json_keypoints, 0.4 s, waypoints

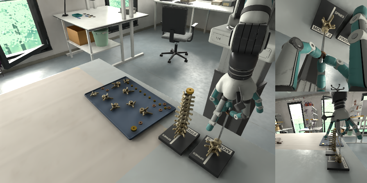R 524 271 224, -12 3 -99, -30 -95 1, 13, tips 0 -14 132, 94 -31 143, 9 12 132, -8 12 132, -90 -29 145. Base. Camera 1010 463 626, -45 -68 -59, -83 56 -2
{"arm": {"points": [538.3, 267.6, 342.8, 529.1, 286.5, 223.5, 519.3, 255.3, 223.9], "thumb": [0.0, -13.8, 132.3], "index": [94.4, -30.9, 143.5], "middle": [8.6, 12.4, 132.4], "ring": [-8.1, 11.7, 132.2], "little": [-90.0, -29.4, 144.8]}, "base": [0.0, 0.0, 0.000]}

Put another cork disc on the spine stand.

{"arm": {"points": [568.6, 260.0, 288.8, 526.4, 280.4, 177.9, 520.4, 261.3, 178.5], "thumb": [0.0, -10.1, 129.7], "index": [98.9, -32.1, 140.1], "middle": [5.8, 9.1, 129.8], "ring": [-5.5, 8.5, 130.0], "little": [-89.7, -29.4, 144.9]}}
